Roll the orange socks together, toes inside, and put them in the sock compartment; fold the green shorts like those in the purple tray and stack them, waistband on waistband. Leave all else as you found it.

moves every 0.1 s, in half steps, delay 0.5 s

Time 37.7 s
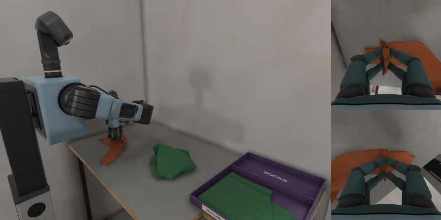C516 R424617509500600496483496401000t519491628i519507628m481508628r481492629e472560451 L408617566497600503572504431001t518510629i519493628m481492629r481508628e338576540

R481530482491500501500 L482532480506500507500
R483534483491500501500 L484534481506500507500
R485534483 L486536481
R487536484 L487534484503500503500
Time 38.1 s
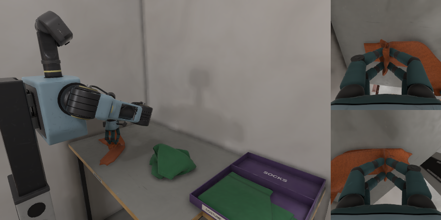C516 R420620505499600493483493402000t519491628i519507628m481508628r481492629e471562451 L404620562495600505572507431001t518510629i519493628m481492629r481508628e334576538

R488534487 L488534487
R490534487 L487534488502500501500
R491534490504500501500 L491534490499500497500
R495532491507500499500 L492532493496500494500
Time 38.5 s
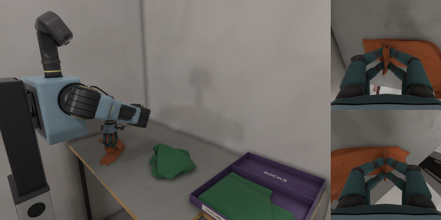C516 R417625502498599488483488402000t519491628i519507628m481508628r481492629e468564452 L401625559491599508572512432001t518510629i519493628m481492629r481508628e332577537

R497528492512500498500 L496526494493500491500
R498522495513500499500 L497522497493500491500
R498516495513500499500 L497516497491500490500
R500512496512500498500 L498512499493500491500
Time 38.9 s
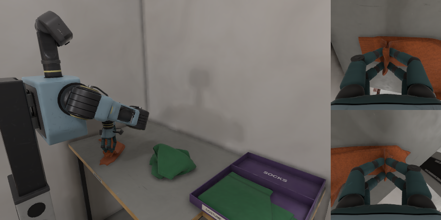C516 R415631500498599487483486402000t519491628i519507628m481508628r481492629e467567451 L399631558490599509572514432001t518510629i519492628m481492629r481508628e330578535

R499508497512500498500 L498508499493500491500
R500506496512500498500 L498504499492500493500
Rm500468476
L501500498497500497500
